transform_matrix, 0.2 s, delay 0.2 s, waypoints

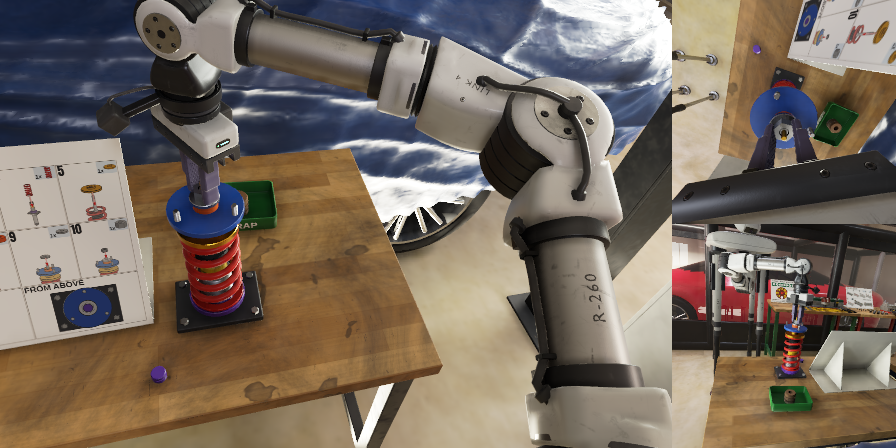R 796 123 1009, 0 0 -100, 92 38 0, 23. Camera 321 185 1446, 60 -34 -73, -40 -91 10
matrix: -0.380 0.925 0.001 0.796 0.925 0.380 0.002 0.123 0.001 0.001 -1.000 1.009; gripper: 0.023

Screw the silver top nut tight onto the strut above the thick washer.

matrix: -0.223 0.975 0.001 0.795 0.975 0.223 0.001 0.123 0.001 0.001 -1.000 1.009; gripper: 0.013
